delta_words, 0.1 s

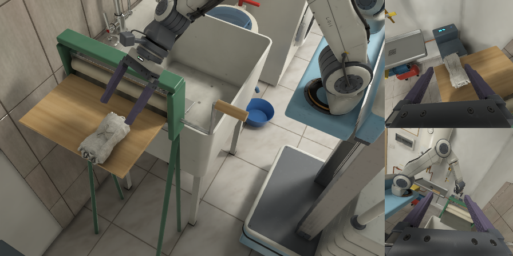R 226 393 964, -34 7 -94, -90 -32 30, 80. L -152 610 497, -52 66 -55, -71 2 70, 80. Camera 1185, 3 81 59, 100 -3 0

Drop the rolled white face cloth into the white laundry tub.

R tipaway 0 L left 12 down 20 away 9 tipaway 3 ccw 10 tipright 1
